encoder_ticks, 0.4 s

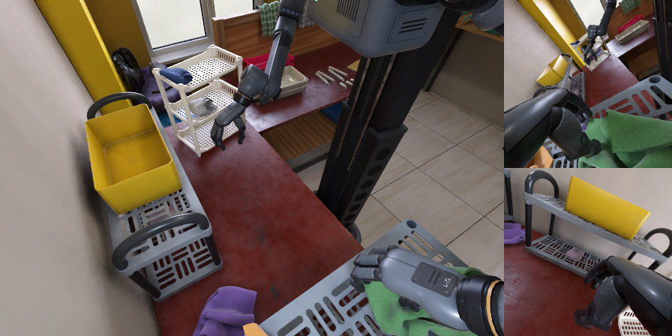R joints -10 42 -54 113 -21 -40 77, 381 -84 166, 5 26 -96, 99 9 8, 50, tips 17 14 123, 27 80 125, 6 80 124, -16 80 121. L joints -42 49 36 113 100 -85 -79, 264 489 307, 1 -3 -100, -44 90 -3, 43, tips 17 -17 124, 26 -77 124, 6 -77 124, -15 -77 121. Torso joints 871. Base. Camera 500 534 743, -19 -63 -75, -94 33 -3
1938,2531,1429,3334,1808,1596,2922,50,17,14,123,27,80,125,6,80,124,-16,80,121,1574,2607,2457,3336,3187,1082,1145,43,17,-17,124,26,-77,124,6,-77,124,-15,-77,121,871,0,0,2048

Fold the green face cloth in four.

1937,2531,1429,3334,1808,1597,2923,50,17,14,123,27,80,125,6,80,124,-16,80,121,1582,2600,2435,3322,3171,1096,1133,44,17,-16,124,26,-77,124,6,-77,124,-15,-78,121,871,0,0,2048
